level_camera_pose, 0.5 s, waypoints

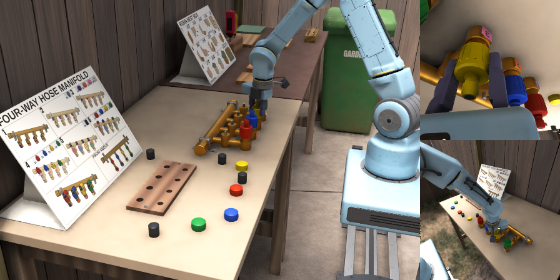R 170 595 1443, -1 100 1, 68 1 -74, 36. Camera 662, 0 44 90, 100 0 0
R542649611499600501568501426036

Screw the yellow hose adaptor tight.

R538649610499600500460500409027
